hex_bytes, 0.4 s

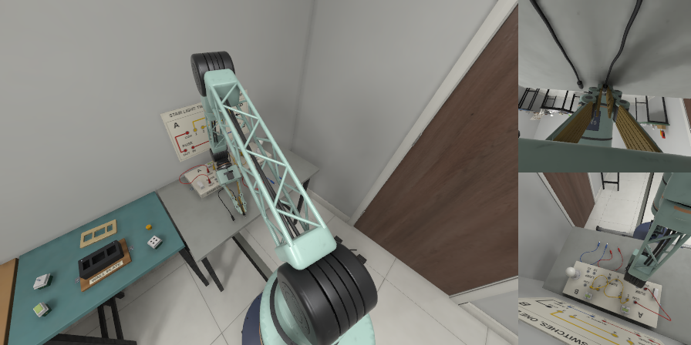R -95 805 550, 39 61 -69, 87 0 50, 11. Base. Camera 1631, 0 69 72, 100 0 0

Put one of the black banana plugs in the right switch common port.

78289E6CE7FC8A7830FF7800800800
